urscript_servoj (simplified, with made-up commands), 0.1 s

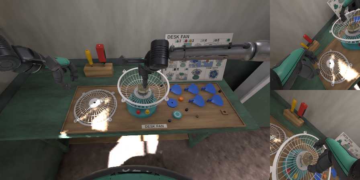R joints 95 37 -103 114 50 -69 81, 471 -37 1049, 1 1 -100, 99 12 1, 67, tips 14 6 124, 23 87 126, 6 88 125, -10 41 65, -22 39 59. L joints 61 86 -62 133 64 -61 40, 410 254 1090, 0 0 -100, -98 22 0, 23, tips 15 -28 124, 24 -66 125, 7 -65 126, -10 -40 66, -21 -39 60. Torso joints 372. Base. Head 0 49. Camera 88 0 1426, 64 0 -77, 0 -100 0
right: servoj([1.6531, 0.6438, -1.7916, 1.9971, 0.8763, -1.2127, 1.4201])
right: rq_move(77)
right: set_thumb([0.014, 0.006, 0.124])
right: set_index([0.023, 0.087, 0.126])
right: set_middle([0.006, 0.088, 0.125])
right: set_ring([-0.010, 0.041, 0.065])
right: set_little([-0.022, 0.039, 0.059])
left: servoj([1.0708, 1.4945, -1.0758, 2.3229, 1.1246, -1.0563, 0.7005])
left: rq_move(194)
left: set_thumb([0.015, -0.028, 0.124])
left: set_index([0.024, -0.066, 0.125])
left: set_middle([0.007, -0.065, 0.126])
left: set_ring([-0.010, -0.040, 0.066])
left: set_little([-0.021, -0.039, 0.060])
set_torso([0.372])
set_base([0.000, 0.000, 0.0000])
set_head([0.0004, 0.8496])

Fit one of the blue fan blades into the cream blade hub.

right: servoj([1.6645, 0.6430, -1.7960, 1.9976, 0.8900, -1.2132, 1.4180])
right: rq_move(76)
right: set_index([0.023, 0.088, 0.126])
right: set_ring([-0.010, 0.040, 0.066])
left: servoj([1.0659, 1.4921, -1.0804, 2.3206, 1.1167, -1.0517, 0.7027])
left: rq_move(195)
left: set_middle([0.007, -0.065, 0.125])
left: set_ring([-0.010, -0.041, 0.066])
left: set_little([-0.021, -0.039, 0.059])
set_torso([0.374])
set_base([0.000, 0.000, 0.0001])
set_head([0.0006, 0.8486])
